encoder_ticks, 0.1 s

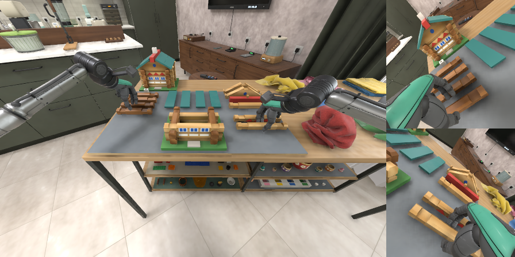R joints 84 67 -68 108 59 -67 44, 590 -281 38, 0 1 -100, 100 -1 0, 32, tips 15 23 124, 23 70 125, 6 71 125, -10 40 66, -22 39 59. L joints 87 46 -61 78 59 -71 28, 696 274 65, -1 -1 -100, -100 0 1, 32, tips 14 -23 124, 24 -71 125, 7 -70 125, -10 -40 66, -22 -39 59. Torso joints 154. Base. Head 0 29. Camera 198 0 378, 73 0 -68, 0 -100 0
3004,2814,1274,3280,2724,1285,2544,32,15,23,124,23,70,125,6,71,125,-10,40,66,-22,39,59,3043,2571,1353,2936,2715,1240,2369,32,14,-23,124,24,-71,125,7,-70,125,-10,-40,66,-22,-39,59,154,0,0,2048,2047,2374

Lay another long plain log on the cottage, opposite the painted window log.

3003,2813,1273,3279,2723,1286,2544,22,15,28,124,23,65,125,6,67,125,-10,40,66,-21,39,59,3043,2571,1353,2936,2715,1240,2369,32,14,-23,124,24,-71,125,7,-70,125,-10,-40,66,-21,-39,59,154,0,0,2048,2046,2375
